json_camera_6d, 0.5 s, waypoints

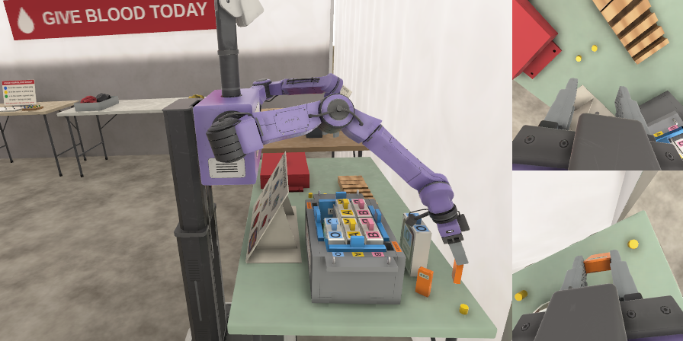R 566 236 963, 44 88 19, -33 36 -87, 35. L 327 -165 1522, 5 93 36, 59 26 -77, 54. Base. Camera 724, -5 -93 -36
{"right": {"position": [0.566, 0.236, 0.963], "rotation": [0.835, -0.319, -0.448, -0.331, 0.358, -0.873], "gripper": 0.035}, "left": {"position": [0.327, -0.165, 1.522], "rotation": [0.808, -0.251, 0.532, 0.586, 0.264, -0.766], "gripper": 0.054}, "base": [0.000, 0.000, 0.000]}

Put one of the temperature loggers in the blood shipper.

{"right": {"position": [0.405, 0.113, 0.927], "rotation": [0.884, -0.385, -0.266, -0.123, 0.358, -0.926], "gripper": 0.025}, "left": {"position": [0.327, -0.165, 1.522], "rotation": [0.808, -0.252, 0.532, 0.586, 0.263, -0.766], "gripper": 0.054}, "base": [0.000, 0.000, 0.000]}
